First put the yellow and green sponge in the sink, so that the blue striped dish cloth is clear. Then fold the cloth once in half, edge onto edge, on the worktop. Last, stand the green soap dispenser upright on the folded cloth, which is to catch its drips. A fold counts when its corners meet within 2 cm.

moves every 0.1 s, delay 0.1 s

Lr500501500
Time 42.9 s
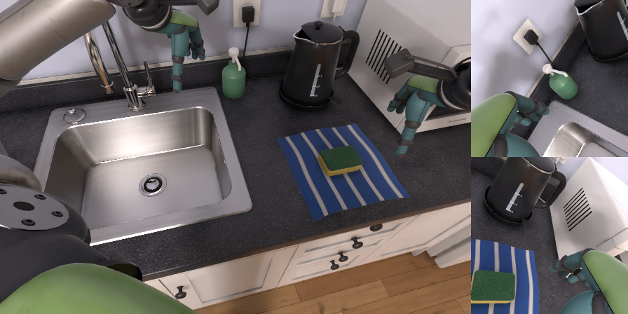C552 R576585338500600500527500596096t515488623i521606624m504606625r487607622l472604602e614571250 L475573367501600500474501404096t515512623i521394624m504394625r487393622l472396602e392561326

R506503501500498500500t500506501i500494501m500494500r500494500l500496502 L506504499t500496501i500505501m500505500r500505500l500503502
R515509502500494500500t500511501i500489501m500488500r500488500l500491504 L515510497r500505500
R527516504500490500500t500511501i500488501m500488500r500488500 L527516495t500496501i500505501m500505500r500505500l500503502
R536521505500487500500t500512500i500488500m500488500r500488500 L536522493t500494501m500501500l500503501
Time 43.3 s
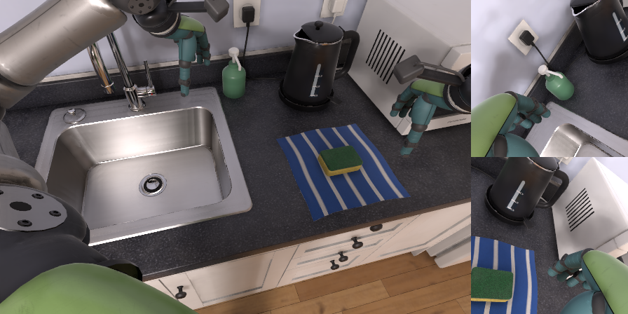C552 R580588339500600500521500598085t515497624i521596626m504597625r488597622l472598605e616572248 L480576366501600500474501404094t515508624i521399625m504398625r487398622l472398604e395564328

R541525506500485500500t500512500i500489500m500488500r500488500l501495503 L541526492t500486502i500507501m500502500
R544526506500484500500t500502500i500501500m500499500r500495500l501493503 L544528491t500496501i500502500e542527517
R546527506500483500500t500514500i500494500m500496500r500495500l500490502 L546529491t500504499i500498499l501501501e539517516
R546527507501483500500t500502500i500497500m500497500l500494501 L545528491e539515513
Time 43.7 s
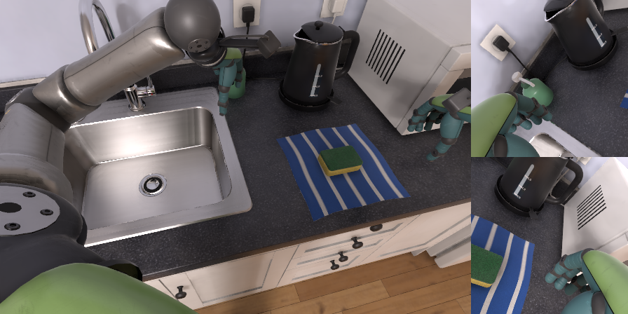C552 R598599341500600499498501600067t515506625i521588626m504588625r488586622l473590609e619576240 L498588363501600500474500404083t515500626i521404626m504400625r488400622l472401605e413578337

R544527506501483500500t500503500i500497500m500495500l500497500 L544528492t500504499i500498500
R543526506500484500500t500506500i500497500 L545529491l500499500
R537521505500486500500t501522497i500490499m500495499 L546528492
R529517504501489499500t500503500i500498500m500498500 L547526493501500500500
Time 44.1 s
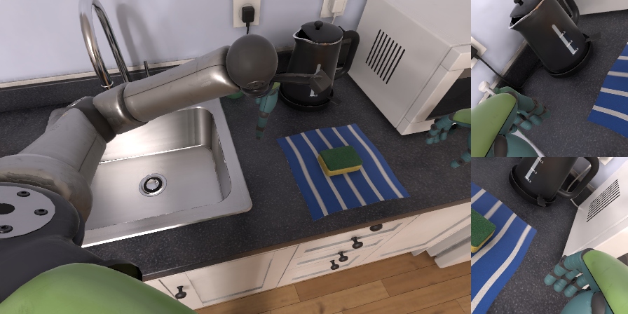C552 R618610344499600499474500597052t515516625i521582626m504583625r488583622l473585609e619578239 L518600359500600500474500403090t515506624i521400626m504401625r488400622l473402606e431586341

R518511503501493499500t500491500i500503500m500501500 L547524493501497500500
R508504501i500505500m500502500 L548522494500493500500
R501500500500499499500m500501500 L550520495500488500500e556510495
L552518496501484500500e560506492
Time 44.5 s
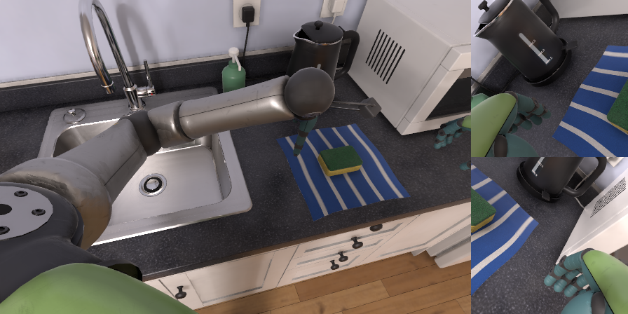C552 R624614345500600500465500594055t515513624i521582625m504583625r488583622l473585609e617577243 L539611357500600500481500402090t515506624i521401626m504401625r488400622l473402606e452594341

R500500500500500500500 L551515498501482500500e560503488
L549513499500482499500e559500485
L543510499500485499500e550494487
L534506500501488500500e538487492
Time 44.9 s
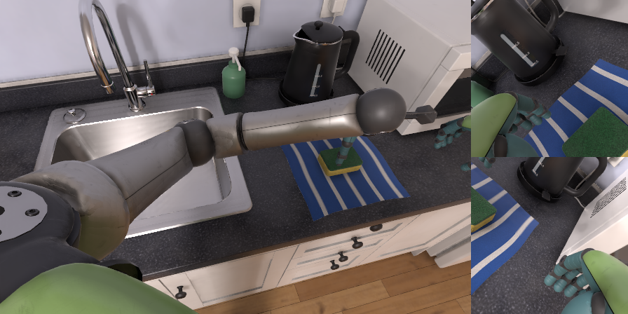C552 R624614345500600500465500594056t515511624i521582625m504583625r488583622l473585609e617577243 L561617356500600499508499400090t515506624i521401626m504401625r488400622l473402606e478595336

L521503501501492500500e523488497
L509501501
hold
hold
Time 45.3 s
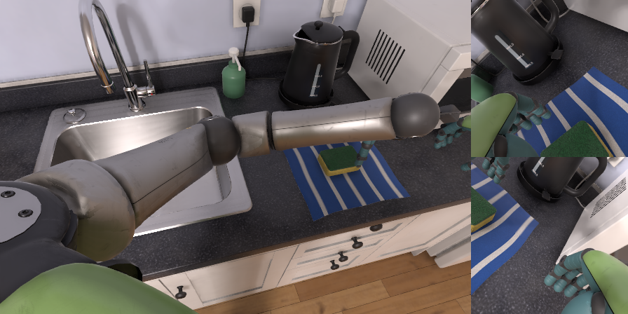C552 R624614345500600500465500594056t515511624i521582625m504583625r488583622l473585609e617577243 L569618356500600500517500401090t515506624i521401626m504401625r488400622l473402606e490591334

L499502500
L499511501
L500521501
L501528501
L501531501
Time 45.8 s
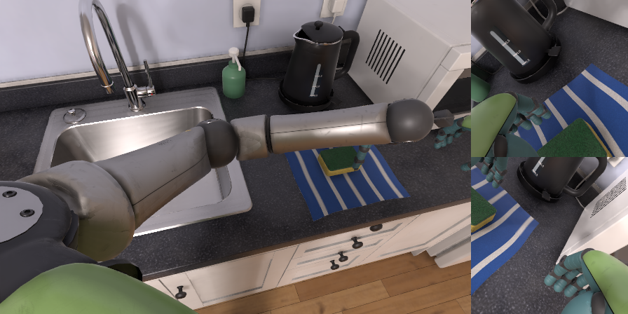C552 R624614345500600500465500594056t515511624i521582625m504583625r488583622l473585609e617577243 L569623357500600500517500401090t515506624i521401626m504401625r488400622l473402606e489593333

L500527501
L500519501
L501510500
L500503500500501500500
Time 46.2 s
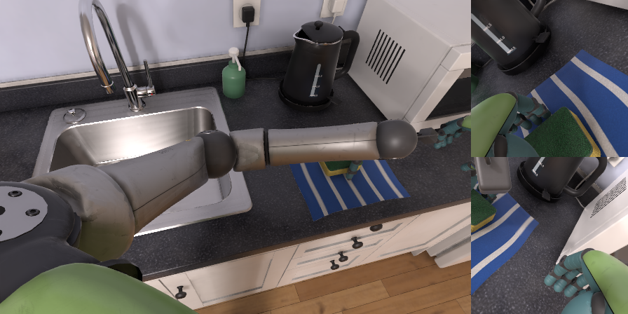C552 R624614345500600500465500594056t515511624i521582625m504583625r488583622l473585609e617577243 L569634357500600500517500401090t515506624i521401626m504401625r488400622l473402606e488597330

L500500500
hold
Lt500497500i500502500m500503500r500503500l500503501
Lt500491500i500507500m500508500r500508500l500508503
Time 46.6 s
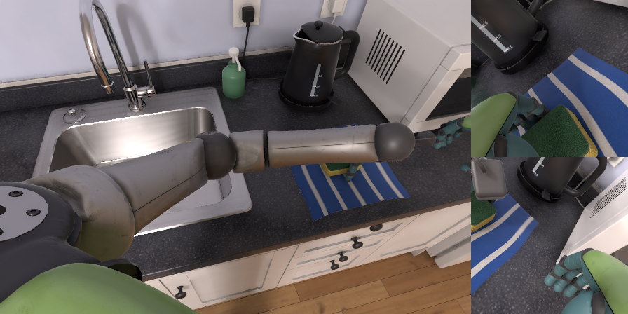C552 R624614345500600500465500594056t515511624i521582625m504583625r488583622l473585609e617577243 L569635357500600500516500401090t515506624i521401626m504401625r488400622l473402606e488598330

Lt500488500i500511500m500512500r500512500l500512503
Lt500489500i500510500m500512500r500512500l499513501
Lt500489500i500510500m500512500r500512500
Lt500489500i500510500m500512500r500512500l499504498
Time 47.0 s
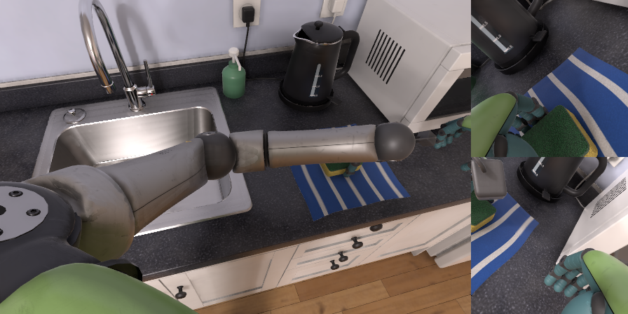C552 R624614345500600500465500594056t515511624i521582625m504583625r488583622l473585609e617577243 L569635357500600500516500401061t515492625i521414626m504416625r488416622l473421610e488598330

Lt500490500i500510500m500505500r500505500l500499499
Lt500497500i500504500m500505500r500504500l500501500
Lt500503500i500505500l500501500
Lt500492499i500505499m500503499r500505500l500503500
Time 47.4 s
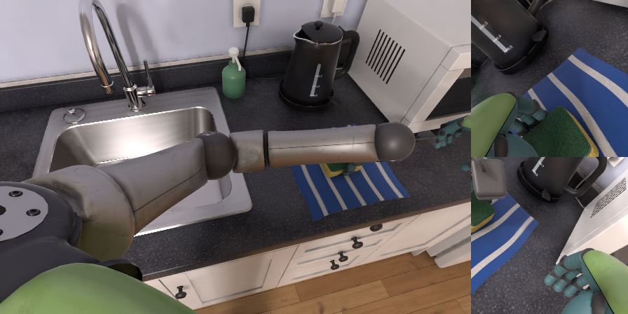C552 R624614345500600500465500594056t515511624i521582625m504583625r488583622l473585609e617577243 L569635357500600500516500401053t515489625i521420626m504422626r488422622l473422609e488598330

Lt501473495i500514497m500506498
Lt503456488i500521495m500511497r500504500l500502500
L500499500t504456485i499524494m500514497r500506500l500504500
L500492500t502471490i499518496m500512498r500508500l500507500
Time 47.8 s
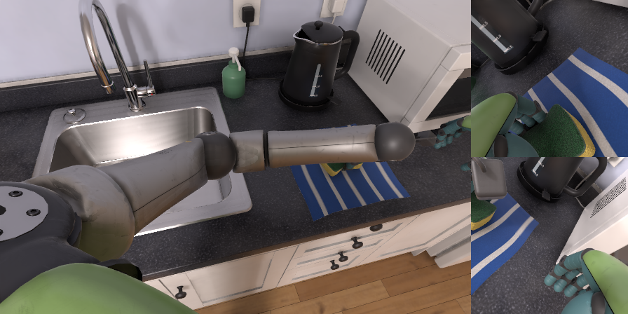C552 R624614345500600500465500594056t515511624i521582625m504583625r488583622l473585609e617577243 L569635357500600500516500401024t517469621i521431624m504428624r488425622l472424609e488598330

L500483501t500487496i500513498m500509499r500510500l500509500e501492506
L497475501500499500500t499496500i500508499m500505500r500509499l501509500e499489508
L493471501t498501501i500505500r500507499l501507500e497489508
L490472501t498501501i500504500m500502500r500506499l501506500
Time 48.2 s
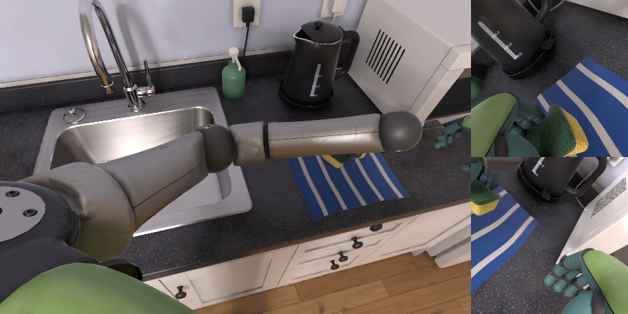C552 R624614345500600500465500594056t515511624i521582625m504583625r488583622l473585609e617577243 L568627358500600500517500401017t517467622i520435624m504435624r487434622l472433609e488595332

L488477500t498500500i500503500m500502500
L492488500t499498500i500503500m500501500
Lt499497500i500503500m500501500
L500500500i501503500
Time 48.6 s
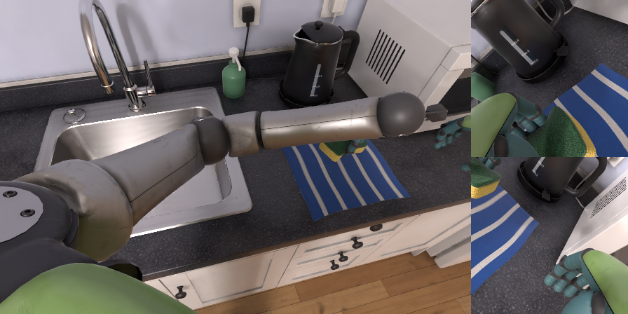C552 R624614345500600500465500594056t515511624i521582625m504583625r488583622l473585609e617577243 L564619358500600500517500401030t516478624i520432626m504434625r487437622l472436610e485592335

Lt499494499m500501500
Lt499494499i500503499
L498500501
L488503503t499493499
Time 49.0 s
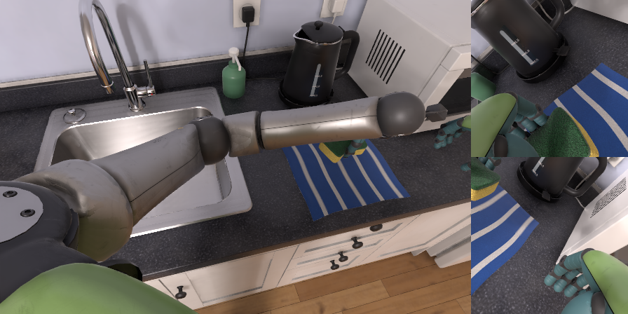C552 R624614345500600500465500594056t515511624i521582625m504583625r488583622l473585609e617577243 L564619358500600500517500401034t516482625i521431626m504434625r487437622l472436610e485592335

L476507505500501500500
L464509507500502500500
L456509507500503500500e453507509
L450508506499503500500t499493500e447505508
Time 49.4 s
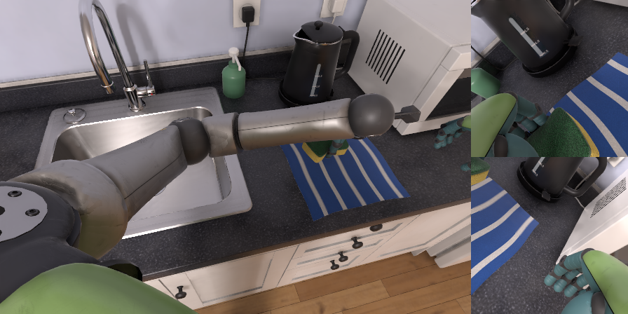C552 R624614345500600500465500594056t515511624i521582625m504583625r488583622l473585609e617577243 L552622360500600501515500401035t516483625i521431626m504434625r487437622l472437610e475595337

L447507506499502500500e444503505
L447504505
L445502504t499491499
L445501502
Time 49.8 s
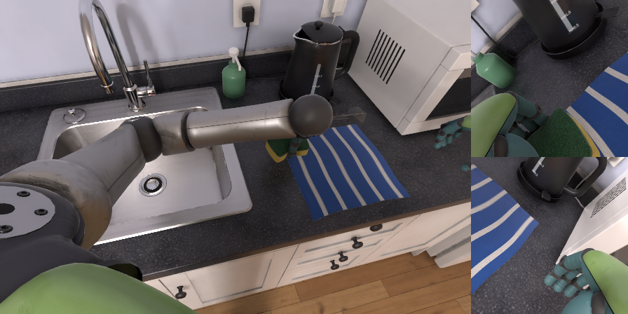C552 R624614345500600500465500594056t515511624i521582625m504583625r488583622l473585609e617577243 L529624362500600500512500401037t516485625i521431626m504434625r487437622l472437610e452596339

L446500502499499500500m500501500
L446499502e444484493
L446499502e443478491
L445499502500499501500e443473487
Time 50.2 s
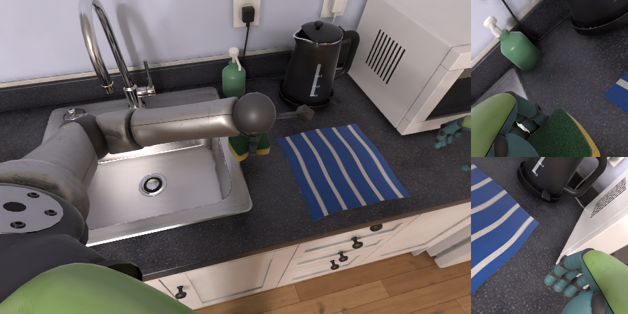C552 R624614345500600500465500594056t515511624i521582625m504583625r488583622l473585609e617577243 L505624363501600500513500401037t516484625i521431626m504433626r487437622l472437610e427592336

L445499501
L446499501500499500500
L445500502
L447505502499499500500
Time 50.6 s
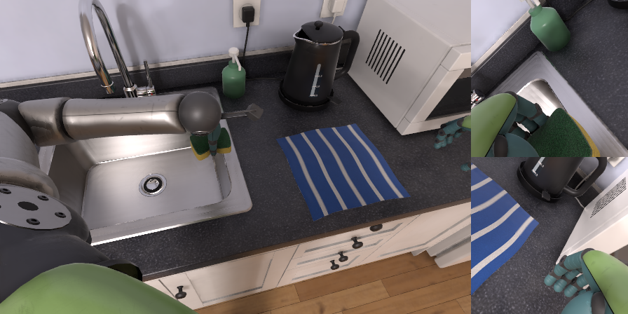C552 R624614345500600500465500594056t515511624i521582625m504583625r488583622l473585609e617577243 L481623363500600501514501401037t516484625i521431626m504433626r487437622l472437610e402578329

L448512502
L454523501
L461535501
L474545501
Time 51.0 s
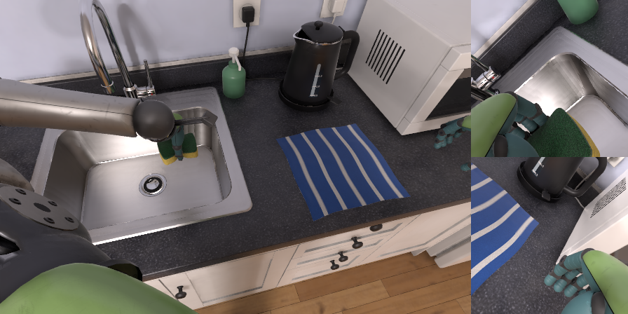C552 R624614345500600500465500594056t515511624i521582625m504583625r488583622l473585609e617577243 L460631364500600500515500401037t516484625i521431626m504433626r487437622l472437610e386554320

L485551500
L494553499
L498554499
L500551500
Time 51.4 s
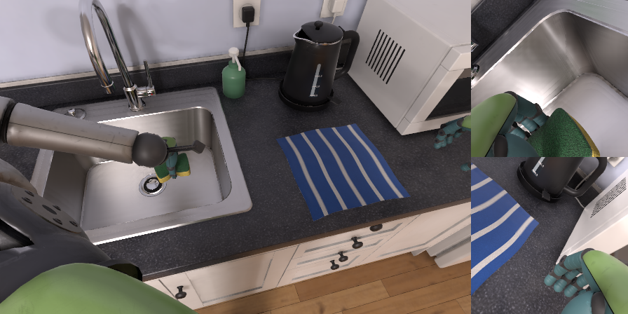C552 R624614345500600500465500594056t515511624i521582625m504583625r488583622l473585609e617577243 L454656364500600500515500401037t516484625i521431626m504433626r487437622l472437610e387563319

L500545500
L501538499
L500531499e508521500
L500522500
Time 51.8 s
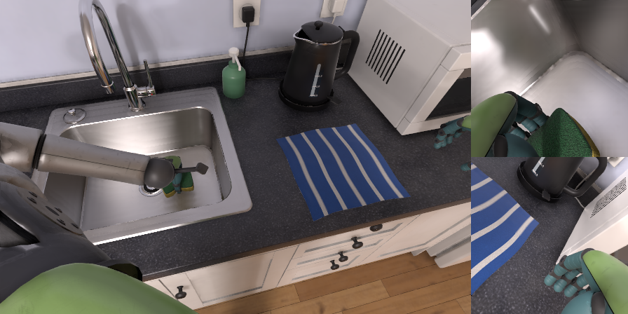C552 R624614345500600500465500594056t515511624i521582625m504583625r488583622l473585609e617577243 L454672364500600500515500401037t516484625i521431626m504433626r487437622l472437610e390574319

L500514501
L500507500
L500502500
hold
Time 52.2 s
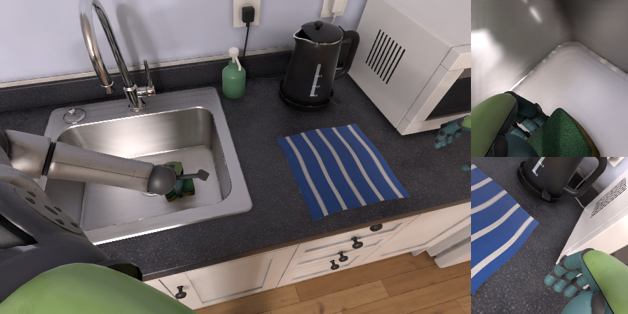C552 R624614345500600500465500594056t515511624i521582625m504583625r488583622l473585609e617577243 L454678364500600500515500401037t516484625i521431626m504433626r487437622l472437610e392579319

hold
Lt499494499i500501500m500499500r500499500l500498500
Lt499503500i500490501m500488501r500487502l499486501
Lt499513500i500478501m500481501r501479501l500477500
Lt499515499i500477499m500477499r501477499l500473497
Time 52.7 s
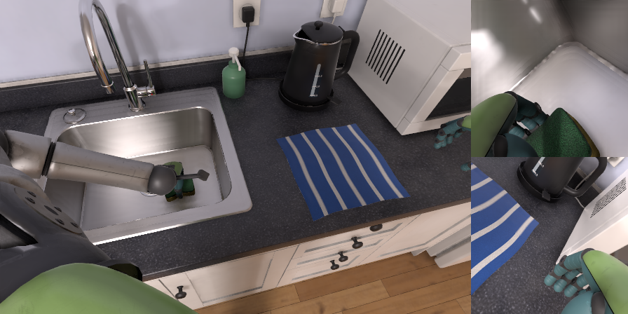C552 R624614345500600500465500594056t515511624i521582625m504583625r488583622l473585609e617577243 L454678364500600500515500401048t516489625i521424627m504426626r487428624l471427611e392579319

Lt499513499i500482498m501480498r501483498
Lt500506500i500493499m501484498r500488498l501491497
Lt500501500i500499500m500493499
Lm500501500
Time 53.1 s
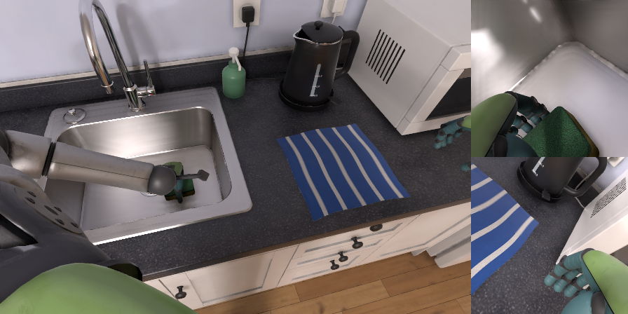C552 R624614345500600500465500594056t515511624i521582625m504583625r488583622l473585609e617577243 L454678364500600500515500401085t515503625i521403625m504402625r488406622l472405607e392579319

Lm500504501
hold
hold
L500484500t500498500i500502500m500503500r500504500l500502501
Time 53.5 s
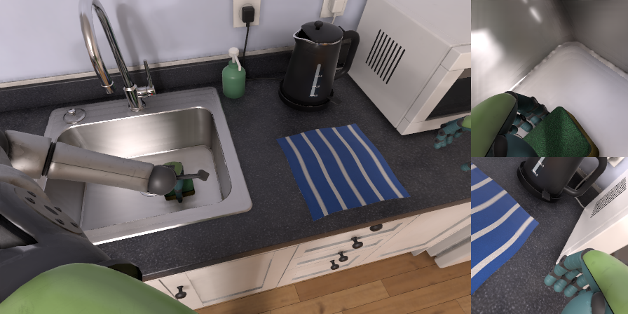C552 R624614345500600500465500594056t515511624i521582625m504583625r488583622l473585609e617577243 L454678364500600500515500401082t515501624i521404626m504404625r488404621l472404606e392579319

L500466500t500492500i500508500m500508500r500509500l500507503
L500454501t500489500i500511500m500512500r500512500l500511503
L500449501t500494500i500505500m500506500r500504500l500506502
L500446501t500489500i500504500m500503500r500504500l500504500
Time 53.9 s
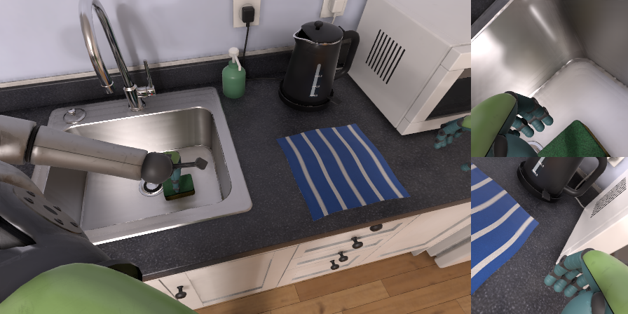C552 R624614345500600500465500594056t515511624i521582625m504583625r488583622l473585609e617577243 L454662364500600500515500401063t515493625i521414626m504414625r488415621l472413610e389570319

L500446500t500499500i500501500m500502500l500501499
L504447500t500495500i500503500
L511448499t501480497i500512499m500508499
L523455497t500498500i500501500m500501500
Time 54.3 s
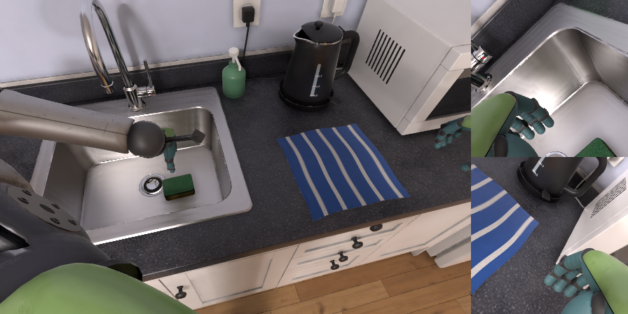C552 R624614345500600500465500594056t515511624i521582625m504583625r488583622l473585609e617577243 L456639364500600500515500401055t515486625i521417626m504417625r488417621l472415609e385553319

L535465495t500507500i500498500
L546480494500499500500
L552493493
L554503492e545565522
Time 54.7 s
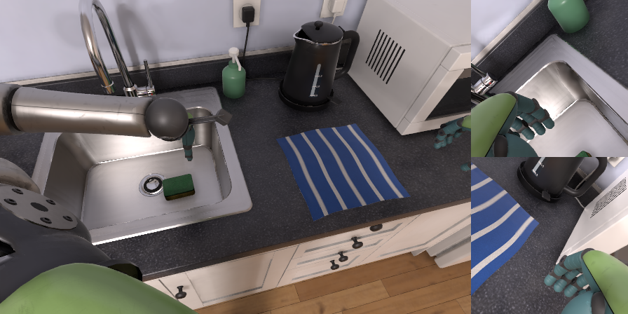C552 R624614345500600500465500594056t515511624i521582625m504583625r488583622l473585609e617577243 L472626361500600500516500401055t515488624i521418625m504418625r488417621l472415609e389562322

R499501500 L554507492
R491503503 L555508492
R482506506 L554507491
R472509509 L553505491
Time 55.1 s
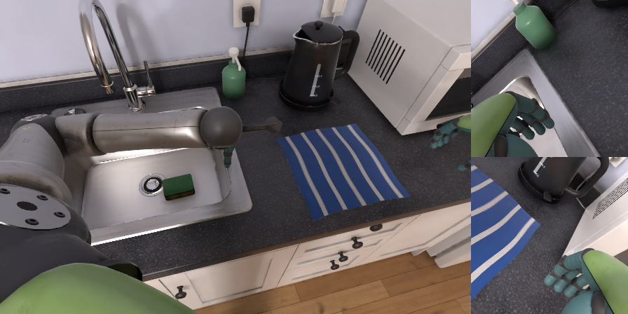C552 R621615346500600500465500594056t515511624i521582625m504583625r488583622l473585609e617578243 L495628358500600500516500401056t515489624i521417625m504417625r488417621l472415609e411588331

R465512511 L554503491e558524509
R460515515 L554502491501501500500e557517507
R460517519 L553501491e556513504
R464518523 L552499491e555509502
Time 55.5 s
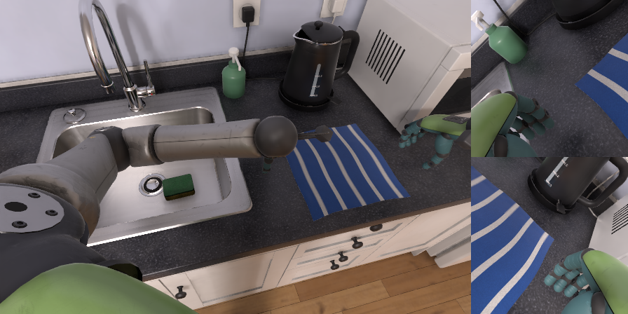C552 R606620352500600500465500594056t515511624i521582625m504582625r488583622l473585609e613582246 L519630354500600500515500401056t515489624i521417625m504417625r488417621l472415609e436599335

R471519524 L549498492e550505500
R481516523 L540498493500501500500
R491512519 L530499494
R497507512 L517499497
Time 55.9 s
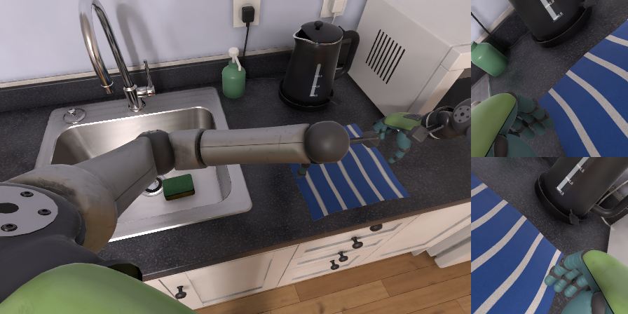C552 R595628362500600500465500594056t515511624i521582625m504583625r488583622l473585609e604584255 L538629351499600500515500401056t515489624i521417625m504417625r488417621l472415609e458602335

L505500499
hold
hold
R500501500 L500501500
R500506500 L500506500
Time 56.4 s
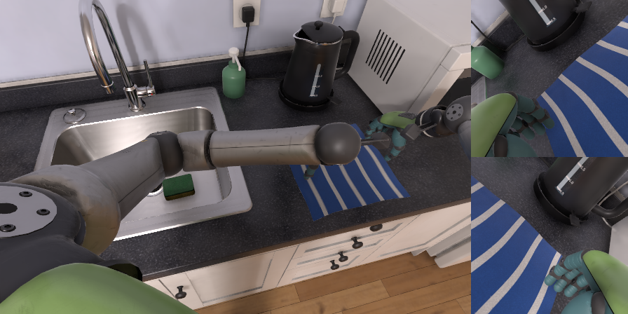C552 R595629364500600500465500594056t515511624i521582625m504583625r488583622l473585609e602584258 L541629350500600500515500401056t515489624i521417625m504417625r488417621l472415609e463602335

R500512500 L500511500
R500515499 L500514500500500499500
R500515499 L501514500
R501513500500500499500 L501512500
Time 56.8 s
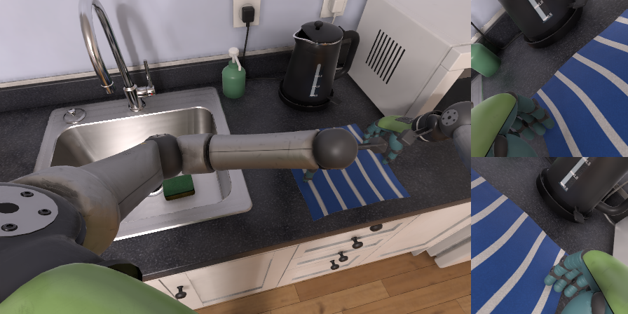C552 R595633364500600500465500594056t515511624i521582625m504583625r488583622l473585609e601585258 L541633350500600500514500401056t515489624i521417625m504417625r488417621l472415609e462604333

R501510500 L501511500500501500500
R501508499 L500508500
L500507500
R501506499 L499505500i501500500
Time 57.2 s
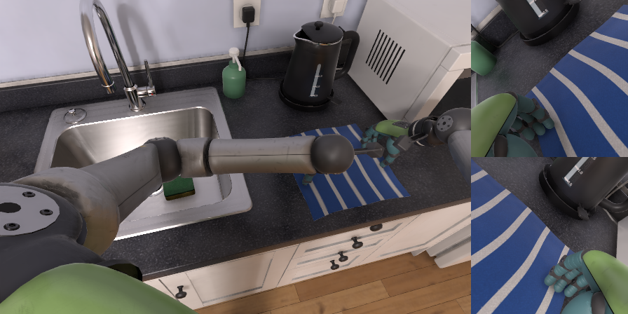C552 R595636364501600501465500594056t515511624i521582625m504582625r488583622l473585609e600586259 L542636351501600500514500401056t515489624i521418625m504418625r488417621l472415609e461605333

L499504499
R501505499 Lt500499501
Lm499499501
Rm500501501 L500504500t500499500
hold
Rt500504500i500497500m500498500r500497500l500497500 Lt500498500i500503500m500503500r500503500l500505500
Rt500505500i500495500m500495500r500495500l500495500 Lt500495500i500505500m500505500r500505500l500507500
Rt500505500r500495500l500495500 Li500505500r500505500l500507500
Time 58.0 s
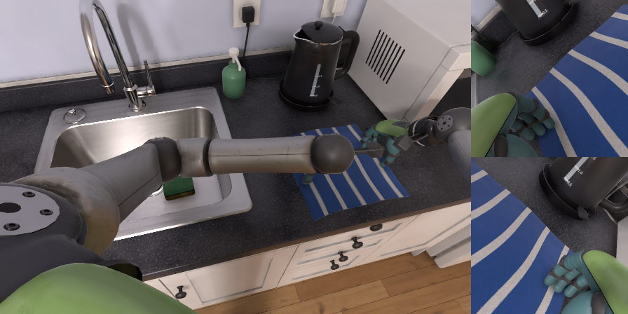C552 R595636364501600501465499594056t515511624i521582625m504582625r488582622l473584609e600586258 L542636351501600500514500401056t515489624i521418625m504418625r488417621l472416609e461605333

R500504499t500505500i500495500m500495500r500495500l500495500 L499503500i500505500m500505500r500505500l500507500
Rt500505500i500495500m500495500r500495500l500495500 Lt500495500i500505500m500505500r500505500l500507500
Ri500495500m500495500r500495500l500495500 Li500505500m500505500r500505500l500506500
R501504499t500504500i500495500m500496500r500495500l500495500 Lt500495500i500505500m500505500r500505500l500506500
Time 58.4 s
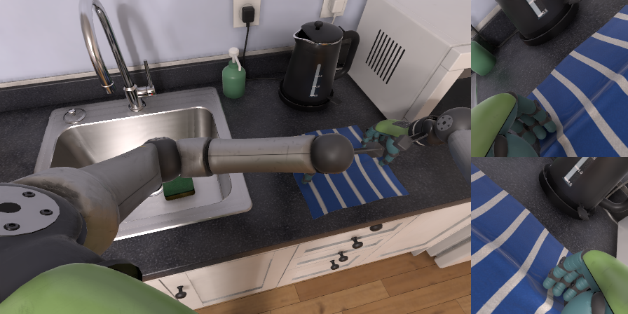C552 R595636364501600501465500594045t515516624i521576625m504575625r488576622l472577609e600586258 L542636351501600500514500401046t515486625i521424625m504424625r488424621l472426609e461605333

Rt500504500i500495500m500496500r500495500l500495500 Lt500495500i500505500m500505500r500504500l500505500
Rt500505500i500495500m500496500r500495500l500495500 Lt501495500i499505500m500504500r500504500l500505500
Ri500495500m500496500r500495500l500495500 Lt501494500i499506500m500504500r500504500l500505500
Rt500505500i500495500m500495500r500495500l500495500 Lt501494500i500506500m500504500r500504500l500505500
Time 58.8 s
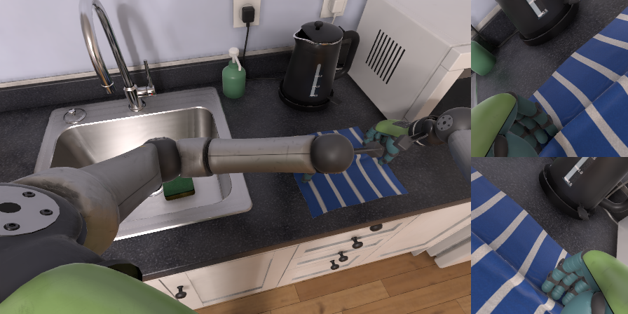C552 R595636364500600501465500594036t515519624i521571625m504570625r488569622l472571609e600586258 L542636351501600500514500401037t514482625i521430626m504431625r488430621l472433609e461605333

R501503499t500505500i500495500m500495500r500495500l500495500 Lt500494500i500506500m500504501r500504500l500505500
Rt500505500i500495500m500495500r500495500l500495500 Lt500494500i500506500m500504501r500504500l501504500
Rt500505500i500495500m500495500r500495500l500495500 Lt500493500i500506500m500505500r500504500l501504500
R501504499t500505500i500495500m500495500r500494500l500495500 Lt500493500i500507500m500506500r500504500l500504500
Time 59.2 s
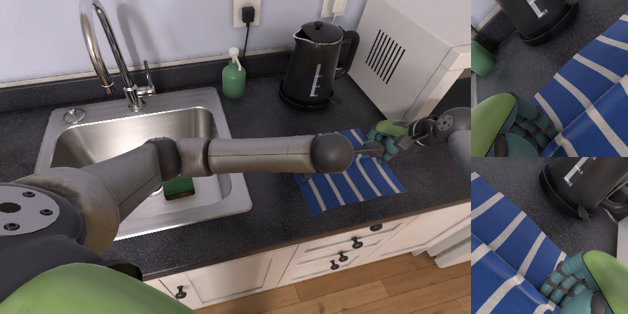C552 R595636364500600500465500594026t515524624i521565625m504564625r488563622l472564609e600586258 L542635351501600500514500401025t515476625i521437626m504436626r488435621l472439609e461605333

Rt500505500i499495500m500495500r500494500l500495500 Lt500493500i500507500m500506500r500504500l500504500
Rt500506500i499495500m500495500r500494500l500495500 L499503499t500493500i500507500m500505500r500504500l500504500
Rt500506500i500495500m500495500r500494500l500495500 Lt500493500i499508499m500506500r500504500l500504500
Rt500506500i500495500m500495500r500494500l501495500 Lt500493500i499508499m500506500r500504500l500504500
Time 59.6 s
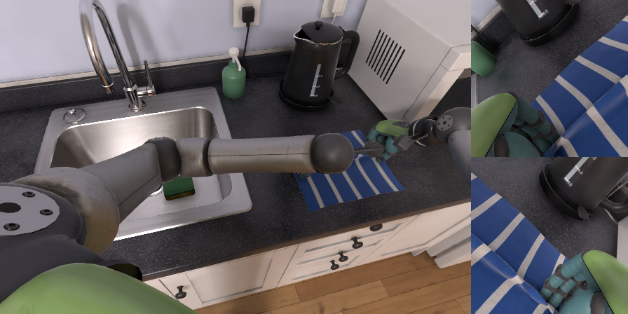C552 R595636364500600500465500594015t515529625i521559625m504558625r488556622l472558609e600586258 L542635351501600500514500401010t515468625i522444627m504443626r488440621l472444609e461605333

Rt500506500i500495500m500495500r500494500l501495500 Lt500493500i500508498m500506500r500504500l500505500
R501503500t500506500i500494500m500495500r500495499l500495500 Lt500492499m500506499r500504500l500504500
Rt500506500i500494500m500495500l500496500 Lt500494498i500503499m500501499r500506500
R501504499t500507500i500494499m500495500 Lt502478492i498512495m500505497r500508500
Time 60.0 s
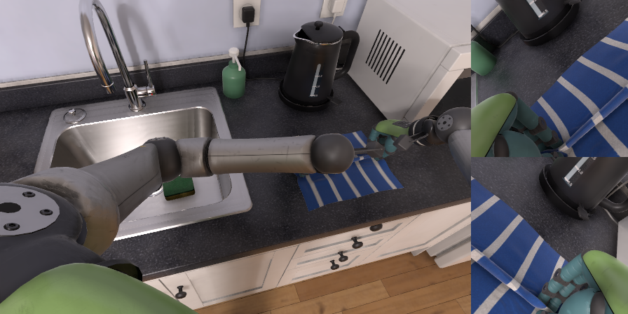C552 R595636364500600500465500594002t515536625i521553626m504552626r487548622l472551609e600586258 L542635351501600500514500401000t515464626i522450626m504449626r488445621l472450609e461605333

R501504499t500508499i500495498m500495499 Lt504462482i497520490m501510495
Rt501513496i499492497m500496498 Lt507453472i496526486m501513493
R501504499t503530487i497483493m500492495
Rt506543475i496475487m501487492
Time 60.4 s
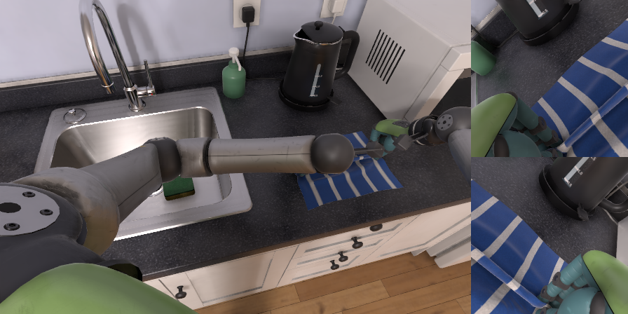C552 R595635364501600500465500594000t515537626i522551626m504550626r488547621l472549609e600586258 L542635351501600500514500401000t515461625i521450626m505450625r488453622l472451609e461605333

Rt507547472i495474486m501486492
hold
Ri495474486
hold
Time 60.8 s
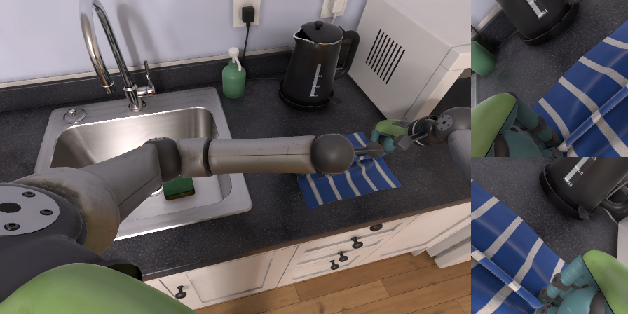C552 R594636364500600500465500594000t515540625i522551626m505550626r488547621l472549609e600586258 L542636351501600500514500401000t515461625i522450626m506450625r488453621l472451609e461605333

Lt506456473
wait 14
R502495500 L499494500
R502486500 L499485501
R501474503500501500500 L499475503e504488509
R500467505 L498468506e502470521
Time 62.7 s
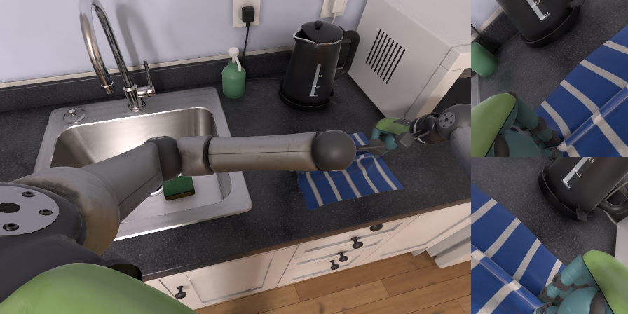C552 R594633364500600500465500594000t515540625i522551626m506550626r488547621l472549609e600585258 L542633351501600500514500401000t515460625i522450626m506450625r488453621l472451609e462604333

R499463510 L496464511500500501500e499457528
R498462514 L495463514e498456525
R497465516 L495466516e497465518
R497468517 L495470517e496473512
